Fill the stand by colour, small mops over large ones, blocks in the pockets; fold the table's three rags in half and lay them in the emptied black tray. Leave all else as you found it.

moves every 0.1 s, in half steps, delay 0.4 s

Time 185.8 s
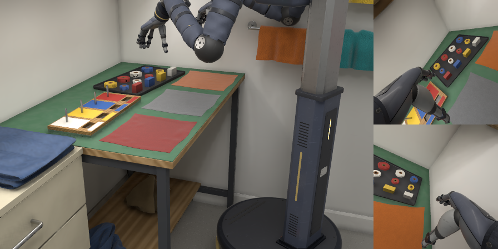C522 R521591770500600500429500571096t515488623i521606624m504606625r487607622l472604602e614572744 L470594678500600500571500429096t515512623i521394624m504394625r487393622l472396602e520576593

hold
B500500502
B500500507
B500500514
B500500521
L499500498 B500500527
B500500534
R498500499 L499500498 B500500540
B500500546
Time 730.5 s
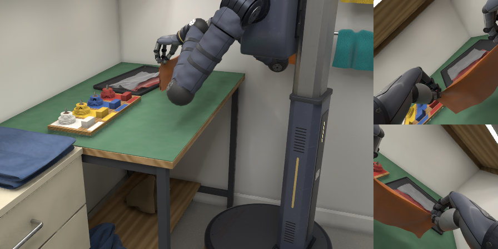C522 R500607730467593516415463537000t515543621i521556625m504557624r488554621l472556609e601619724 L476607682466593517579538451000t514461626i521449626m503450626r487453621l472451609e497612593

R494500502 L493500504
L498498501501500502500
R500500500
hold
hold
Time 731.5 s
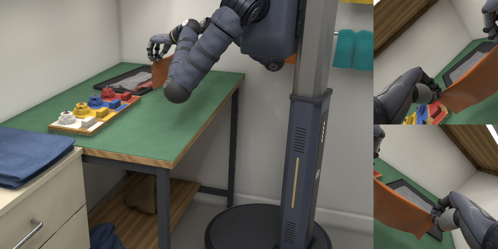C522 R494606732464592518417460538000t515543621i521556625m504557624r488554621l472556609e597618725 L470606685464591519577541450000t514461626i521449626m503450626r487453621l472451609e495610592

hold
hold
L500500500
hold
hold
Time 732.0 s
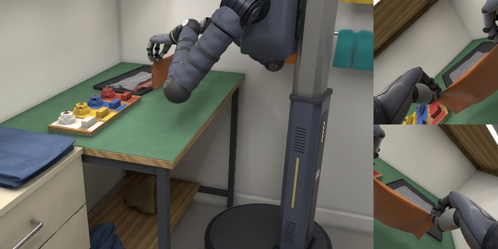C522 R494606732464592518417460538000t515543621i521556625m504557624r488554621l472556609e597618725 L470606685464591519577541450000t514461626i521449626m503450626r487453621l472451609e495610592

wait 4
R495498504 L495500504
R490498509502500501500 L490498509
R483498513 L483498513501500502500e490492507
R480498516501500502500 L480498516e488490508
R475498522501500502500 L474496520501500504500
R470498525501500504500 L470496525
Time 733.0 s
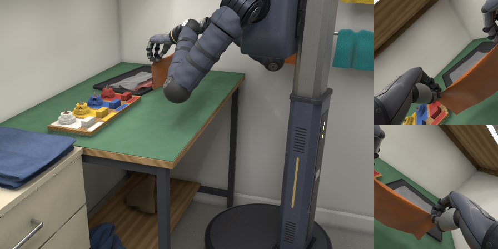C522 R493606733464591519417460538000t515543621i521556625m504557624r488554621l472556609e596618725 L469606686464591519577541450000t514461626i521449626m503450626r487453621l472451609e494610593

R464496529502500506500 L464496529503502503500
R461496532504500505500 L459498532504502505500
R456498535503500503500 L454498536502500506500
R449498539504500505500 L451498539502500506500
R445498542502500508500 L447500542504502505500e482482524
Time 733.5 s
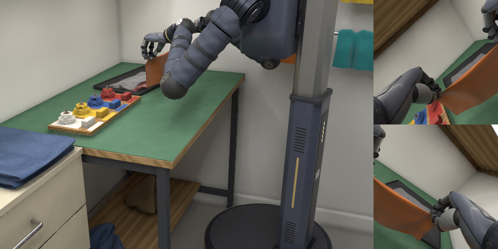C522 R487606739462590520418457537000t515543621i521556625m504557624r488554621l472556609e593617727 L462605691462590520576543450000t514461626i521449626m503450626r487453621l472451609e492608596

R444500545502500508500 L444498543504502505500
R442500545504500507500 L442498543504500507500
R440500546504500507500 L440500544504500507500
R438502546504500507500 L438502546504500507500
R438502546504500507500 L436502547504500507500
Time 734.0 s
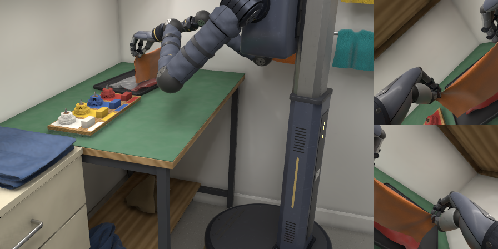C522 R473605749458588522420453536000t515543621i521556625m504557624r488554621l472556609e584614730 L449605702458588522573547450000t514461626i521449626m503450626r487453621l472451609e489604603

R440504544504500507500 L438504545504500507500e488476537
R441506542504500507500 L441504542505500509500e489474534
R448506536504500507500 L448504536504500507500
R455506531504502505500 L455504531504502505500
R461506525502502506500 L461504525504500505500
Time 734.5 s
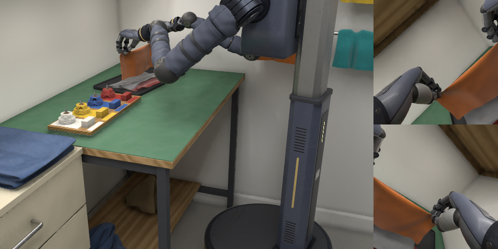C522 R456606762453585525422447534000t515543621i521556625m504557624r488554621l472556609e573608733 L432606715453585524570553452000t514461626i521449626m503450626r487453621l472451609e486599613

R469506521502500506500 L469506521504500505500
R476506517504500505500 L473506516504500505500
R479506512 L479506512
R480510510 L480510510501500504500
R482516509501500502500 L482514509
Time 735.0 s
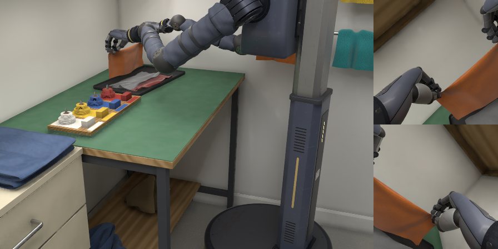C522 R443607771449582527426442534000t515543621i521556625m504557624r488554621l472556609e563602734 L419607724448581527567558453000t514461626i521449626m503450626r487453621l472451609e484593622

R484520509 L484522509
R490524507501500502500 L487524506502500501500
R495522504 L495522504
R502520499501500502500 L502522499
R505520496 L505520496
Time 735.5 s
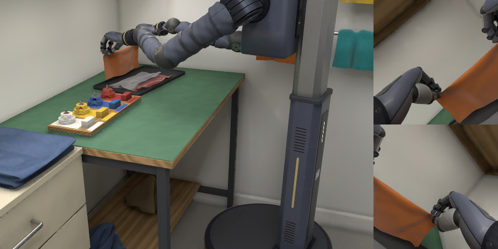C522 R437610775447580528427440533000t515543621i521556625m504557624r488554621l472556609e558599733 L413610727446579528565560454000t514461626i521449626m503450626r487453621l472451609e484591627

R509522495 L509520495
R511520495 L511518495
R511518495 L510518493
R513516494 L512516492
R514514492 L514516492
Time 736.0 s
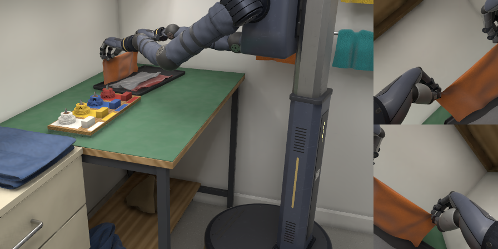C522 R437617775446579528428439532000t515543621i521556625m504557624r488554621l472556609e557600732 L412616728446579529565561454000t514461626i521449626m503450626r487453621l472451609e486592629

R516514491 L516516491
R518514491 L518514491e502512485
R520512490 L520514490
R522514490 L520514488
R520514490 L520512488
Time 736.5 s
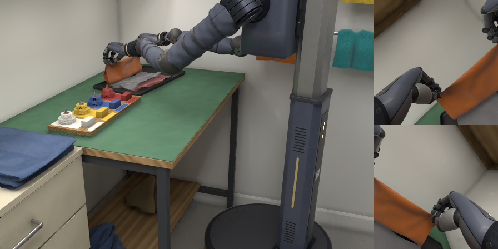C522 R441622773446579528428439532000t515543621i521556625m504557624r488554621l472556609e561604730 L416621726446579529565561454000t514461626i521449626m503450626r487453621l472451609e489597626

R520512490 L522514490
R521514488 L522514490
R523512487 L522512490
R523514487 L523512487
R522512490 L523514487
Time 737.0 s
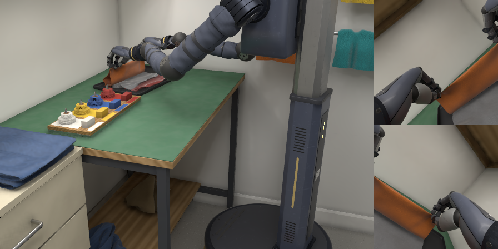C522 R446625771446579528428439532000t515543621i521556625m504557624r488554621l472556609e566608728 L421625723446579529565561454000t514461626i521449626m503450626r487453621l472451609e490600622

R522514490 L521514488
R522514490 L520514490
R520514490 L520516490501500502500
R520514490502500501500 L520514490
R520516490 L520516490e506510486
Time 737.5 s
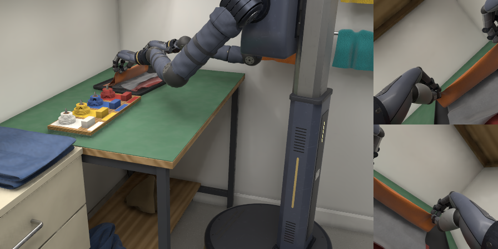C522 R452628767446579528428439532000t515543621i521556625m504557624r488554621l472556609e572612726 L427628720446579529565561454000t514461626i521449626m503450626r487453621l472451609e493604618

R518516489501500502500 L518516489501500502500e504508486
R518516491501500502500 L518516489
R518516491 L518516491501500502500
R518516491501500502500 L516516491
R516516491501500504500 L516516491501500504500
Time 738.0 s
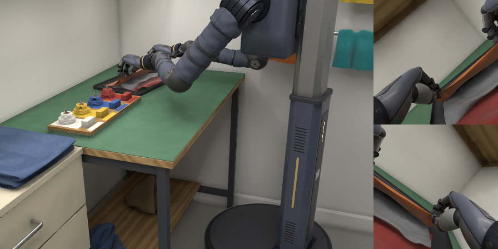C522 R458633764445578529428438532000t515543621i521556625m504557624r488554621l472556609e579617722 L433633717445578529564562455000t514461626i521449626m503450626r487453621l472451609e496608613

R516516491 L516516491
R514516492501500502500 L517516493501500502500
R512514492501500502500 L513514494501500502500
R509510495 L509510495
L503506497
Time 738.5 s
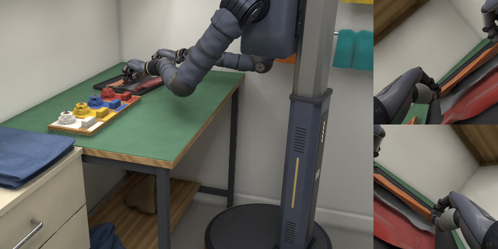C522 R462637762443577530430436531000t515543621i521556625m504557624r488554621l472556609e583619718 L437637715443576530562564455000t514461626i521449626m503450626r487453621l472451609e499611611

hold
R500500500 L500500500
hold
hold
hold
